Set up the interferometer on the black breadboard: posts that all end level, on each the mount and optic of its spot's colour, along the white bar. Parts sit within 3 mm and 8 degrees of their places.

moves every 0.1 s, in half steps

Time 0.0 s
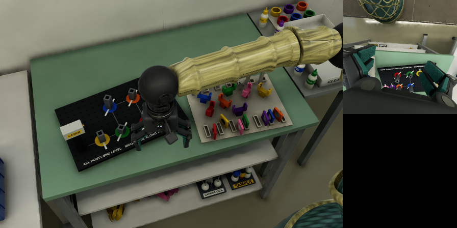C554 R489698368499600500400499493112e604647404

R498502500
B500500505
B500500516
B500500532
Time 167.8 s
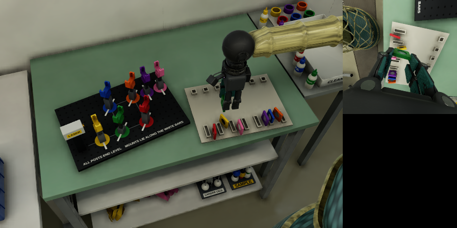C554 R540718421502600500491500600040e659659431

R400454494500514502500
R396470493500514502500
R392484495502514502500
R388498494502514502500e391482503
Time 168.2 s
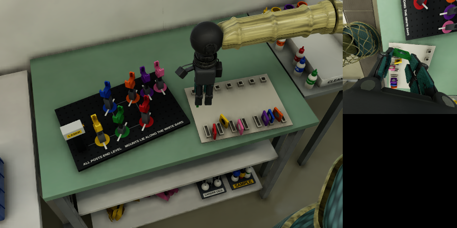C554 R517711419501600500502500600040e636650431

R386502492500516502500e389490500
R388504494500516502500
R388504494502516502500
R388504492502516502500
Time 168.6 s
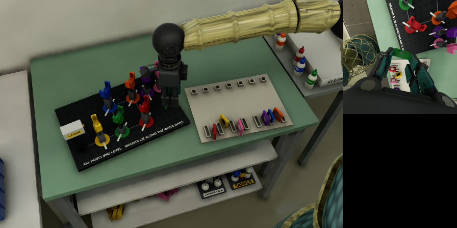C554 R492710417501600500514500599040e612647429

R390504492500516502500
R390504494500516502500
R392504495502514502500
R402512494502514502500
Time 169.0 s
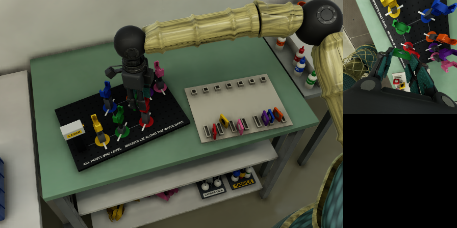C554 R468710414501600499525500597040e588647424

R418518495502512502500
R446522500500508502500
R472520501500504502500
R492516503
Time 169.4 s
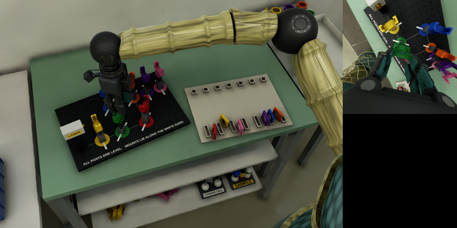C554 R455714413501600499531500595040e575650420

R500506502
hold
hold
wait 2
R506502503
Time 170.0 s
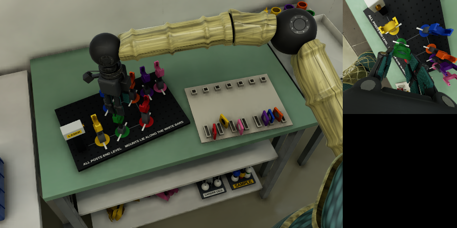C554 R454715413500600500531500595040e575650420

hold
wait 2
R502502500
hold
hold
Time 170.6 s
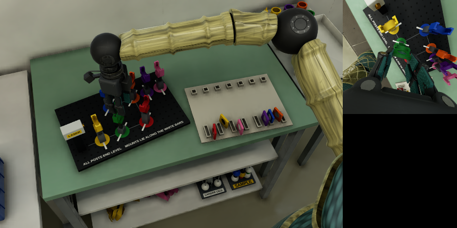C554 R455715413500600500531500595040e575650420

R502508502
R504512502
R504514502
R502512502500498500500
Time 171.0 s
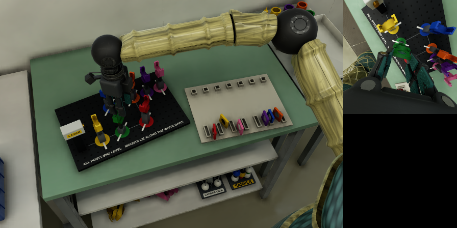C554 R455717413500600499531500595040e576651421

R502512500
R502512500
R502512502
R502512502
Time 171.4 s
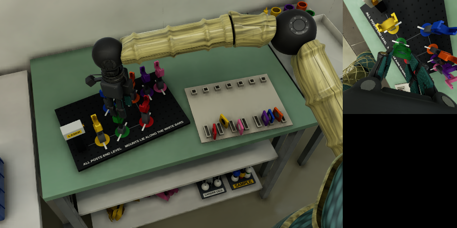C554 R455719413501600500530500595040e575652421

R502514500
R502514500
R502512500
R502512502
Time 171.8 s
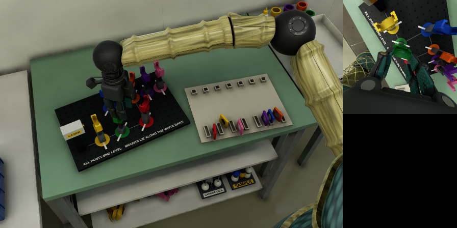C554 R455721413501600500530500595040e575653422

R502512502
R502510500
R502506500
hold
hold
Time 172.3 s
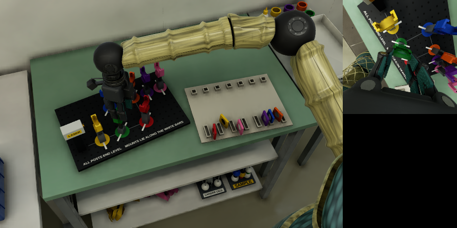C554 R455722413500600500530500595040e575653422

R500504502500500500510
hold
hold
R502502500
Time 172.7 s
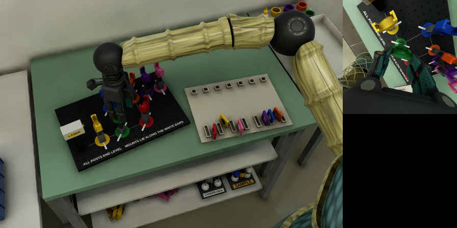C554 R455723413500600500530500595050e575653422

hold
hold
hold
R502490500
R502480500
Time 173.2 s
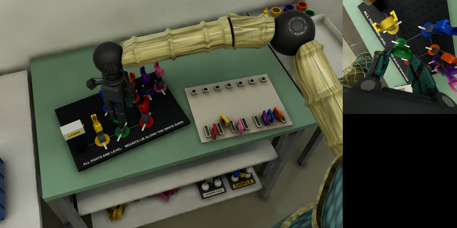C554 R455721413500600500530500595050e575653422

R502468502
R504464502
R518474504500498500500
R538490504500494500504
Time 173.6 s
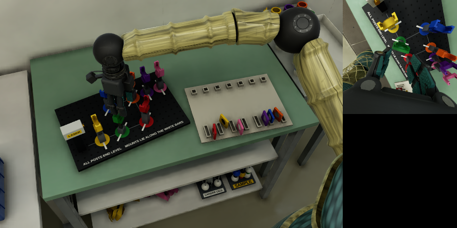C554 R458715414500600500529500596050e577650421

R565500509500490500500
R587500513500486500500
R601500515498484500500e595500530
R609502513498482498500e601506531
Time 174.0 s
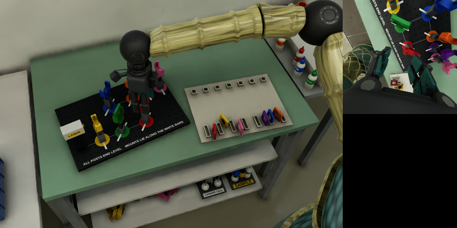C554 R477715416500600500519500598054e594649427

R611502514498482498500
R609502513500482498500
R611502514500482498500
R611502514498482498500
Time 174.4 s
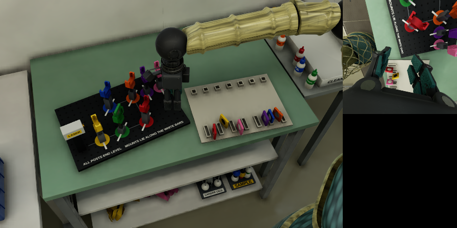C554 R500715419501600501505499600054e617650431

R611502516498482500500
R611502516498482500500
R611502516498482498500
R609504515500482498500e607526497
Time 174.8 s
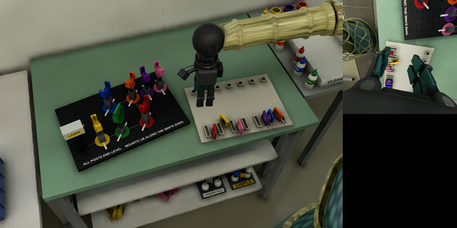C554 R524715422500600501492499600054e641653432

R607504515500482498500e607530493
R609506513498480498500e608532487
R609512513498482498500e604536483
R607524515500482498500
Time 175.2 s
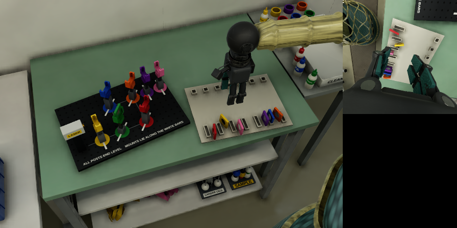C554 R547716425500600501478499598054e665661430

R601538515500482498500
R597548514498484498500
R593556514498484498500
R591560514500484498500
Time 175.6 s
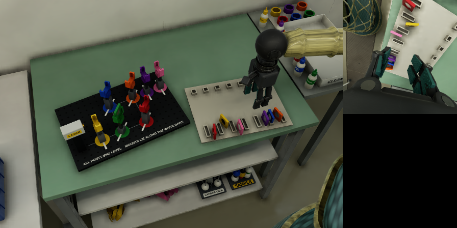C554 R569726428500600501466499594054e686671425

R589562511500486498500
R589562511500486500500
R585558511500486500500e579566458
R579552510500486498500
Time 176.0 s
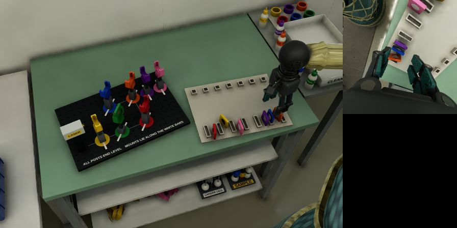C554 R588739431500600502456499590054e705685416

R559538510500490498500
R536524506500494498500
R516512504
hold
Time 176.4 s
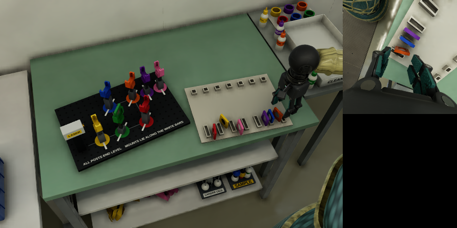C554 R595743432501600502452499588054e713691410

hold
hold
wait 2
R494504501
hold
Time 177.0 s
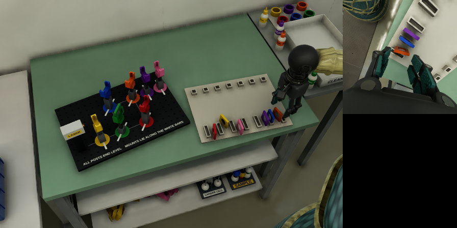C554 R595743432501600502452499588054e713691411

hold
hold
R500510502500498500500
R498518502500496500500
R498522502
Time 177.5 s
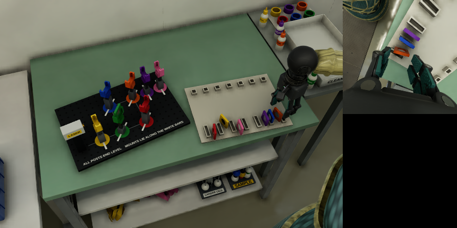C554 R595745432501600502451499587054e713691411

R500522502
R500520502
R498518502
R498514500
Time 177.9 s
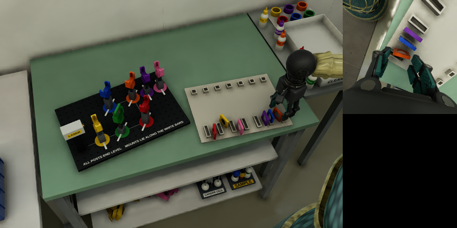C554 R595748432501600502451499587054e713692411

R500510500
hold
hold
R498502502500500500482
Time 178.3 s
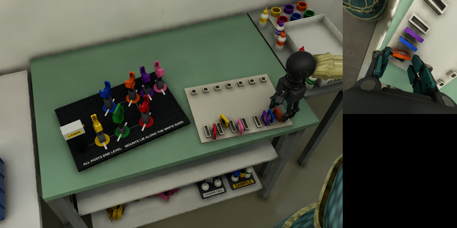C554 R595749432501600502451499587054e713692411

hold
hold
hold
hold
hold
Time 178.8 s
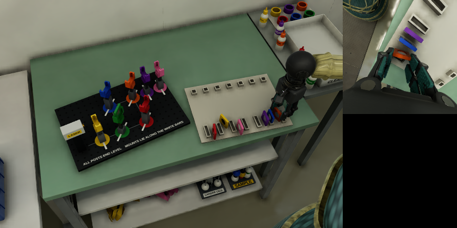C554 R595749432501600502451499587040e713692411

R498494502
R498480502
R498458502
R492442501
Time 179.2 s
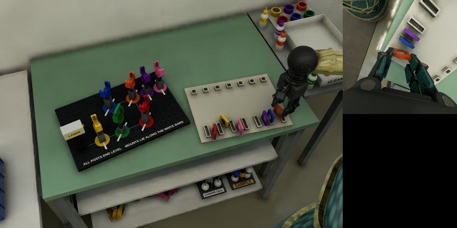C554 R595744432501600502451499587040e713691411

R471432505498504498500
R451432509498510498500
R428434515500514500500
R414438515500516500500e419444546
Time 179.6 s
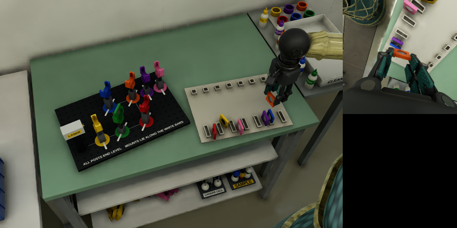C554 R583727434501600501458499591040e703681416

R408440516500516500500
R404444516500516500500
R404446516500518502500
R402454516502518502500
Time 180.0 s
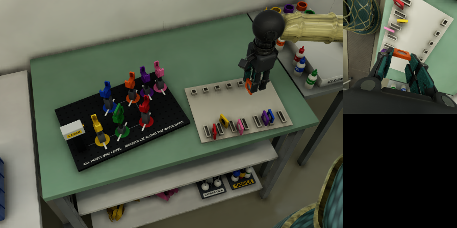C554 R562714437502600500470500596040e683668425

R398470517502518500500
R393486519500520500500e398468530
R389496521500520502500
R389502521500520502500
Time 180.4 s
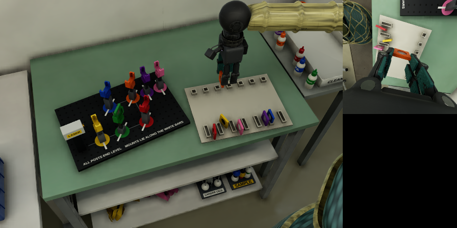C554 R538710440502600500484500599040e660659431

R391504519502520502500
R389504519502520502500
R389504521502520502500
R389504521502520502500
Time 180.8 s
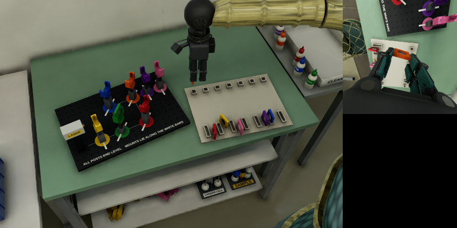C554 R517710443502600500498500600040e636655433

R389506519500520500500
R391506519500520502500
R389506521502520502500e392504495
R389504521502520502500e390506490
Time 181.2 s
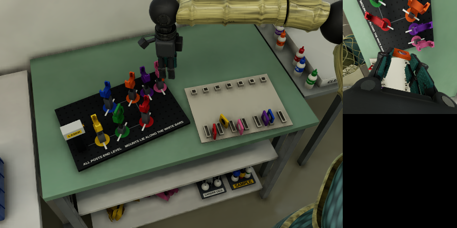C554 R490711447502600499515501599040e612654433

R391504521502520502500e387508486
R395502521502520502500
R406510518502518502500
R420518516502516502500
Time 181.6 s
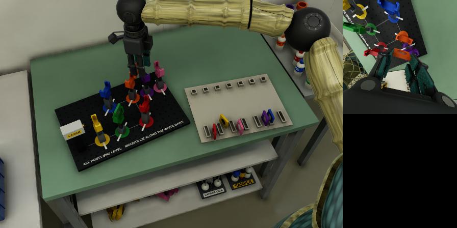C554 R467712450501600498529501596040e588656429

R448522513502510502500
R475522509502506500500
R493514507
R500506504
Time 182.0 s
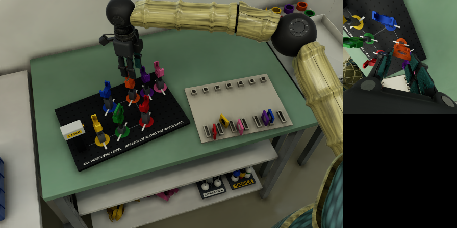C554 R461715451501600499533500594040e579659427

hold
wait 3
R506502501
hold
R506500501
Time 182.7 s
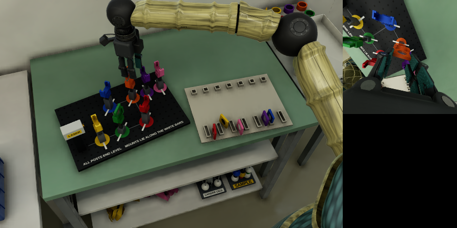C554 R462715451501600499533500595040e580659427

hold
hold
hold
R502504502
R502508502500498500500
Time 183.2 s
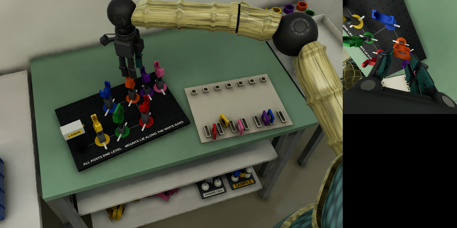C554 R462715451501600499532500595040e580659427

R502512502
R502514502500498498500
R502512502500498498500
R500512502
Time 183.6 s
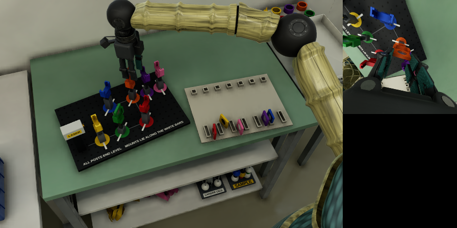C554 R462717451502600500531500595040e579660427

R502512500
R502514500
R502512502
R502512502
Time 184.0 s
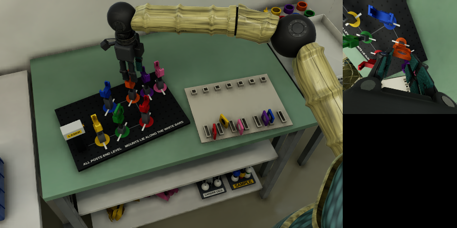C554 R462720451502600500531500595040e579661428

R502512500
R502514500
R502514502
R502512502
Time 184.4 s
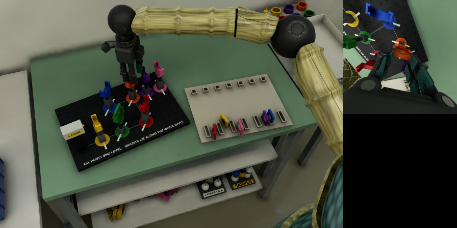C554 R462722451502600500531500595040e580662428

R502510502
hold
R502504500
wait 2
R502504500500500500510
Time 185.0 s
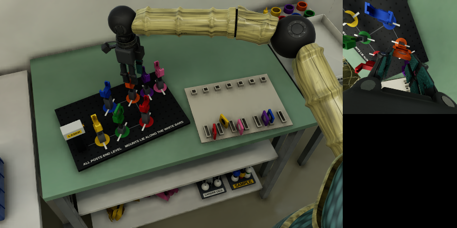C554 R462722451502600500531500595040e580662428

hold
hold
hold
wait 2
R502492502
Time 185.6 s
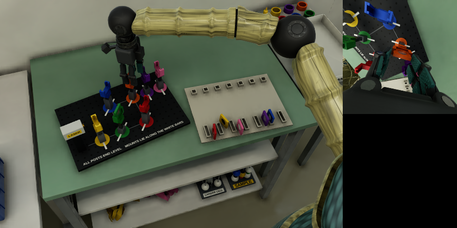C554 R462723451502600500531500595050e580662428

R502480502
R502468500
R504464500
R516474498500498500500
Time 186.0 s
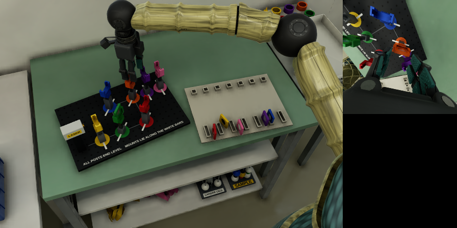C554 R462716451502600500531500595050e580659427

R535488494500496500504
R563498491500492500500
R586502485498490500500
R600502482498488500500
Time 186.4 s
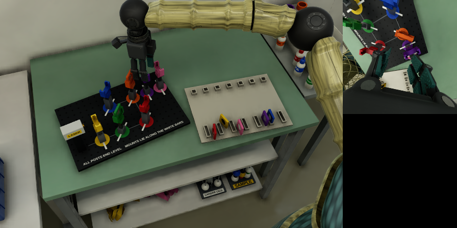C554 R475715449502600500526499597054e593656430

R607502481498488500500
R609502479498488500500
R611504479498486500500
R611502481500486498500
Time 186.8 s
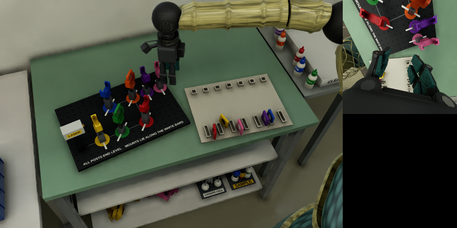C554 R497715445501600501517499599054e617654433

R611502481498488498500
R609502479498488500500
R609504481498488500500e609514495
R609506481498486498500e607518493
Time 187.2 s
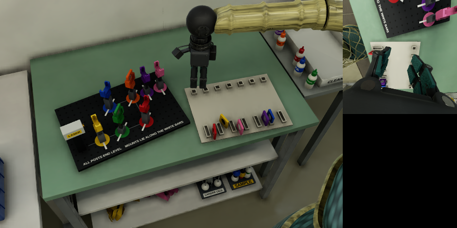C554 R521715441501600501507499600054e641655433

R607506481498486498500
R607512481498488498500
R605524481498488498500
R600538482498488498500
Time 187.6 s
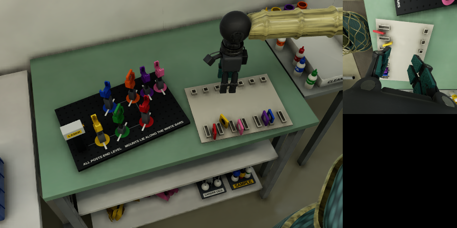C554 R544717436501600501498499600054e664660430

R596550484498488500500
R592556484500488500500
R590560483500490498500e585554477
R590562483498490498500
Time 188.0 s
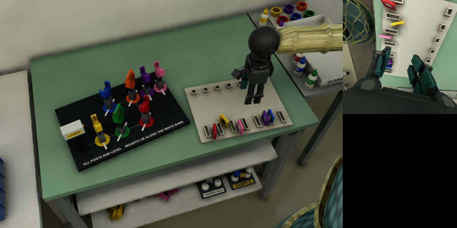C554 R565728433501600502489498599054e684670425

R588564485498490500500
R586558483500490500500
R578550484500490498500
R557538490498492498500
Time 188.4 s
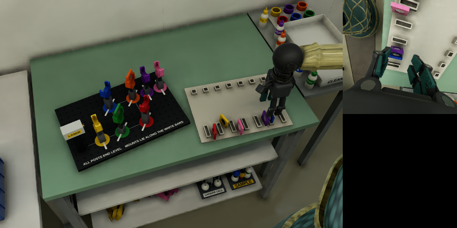C554 R584740429501600502482498598054e703682417

R537526494
R516514498
hold
hold
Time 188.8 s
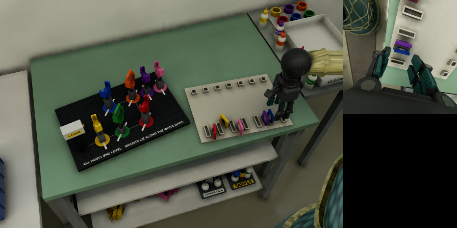C554 R589743428501600501480499598054e708685414

R498504502
hold
R498504502
R496504502
